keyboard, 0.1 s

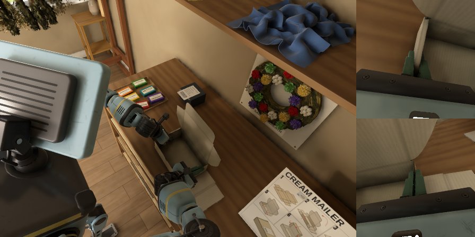R 125 885 417, 79 35 51, 54 0 -84, 2. L -18 904 600, 48 82 31, 54 1 -84, 9. Base. Camera 946, 2 78 62, 100 -3 0

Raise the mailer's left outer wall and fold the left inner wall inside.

R> x2 L> f4 x8
